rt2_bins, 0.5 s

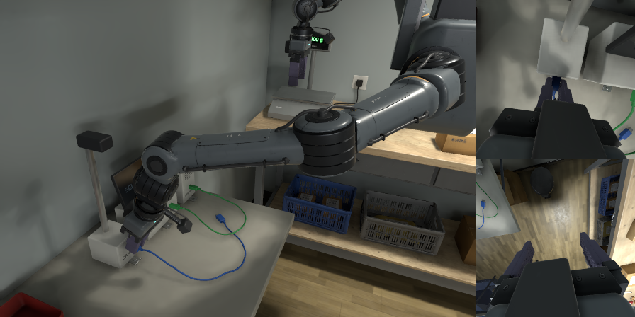R 389 -20 347, 0 0 -100, 0 -100 0, 94. L 606 582 59, 40 0 -92, 0 -100 0, 16. Base. Camera 170 1040 603, 33 -82 -46, -93 -38 2

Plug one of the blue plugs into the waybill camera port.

0 128 128 128 128 128 128 0 118 127 125 127 131 128 255 128 128 128
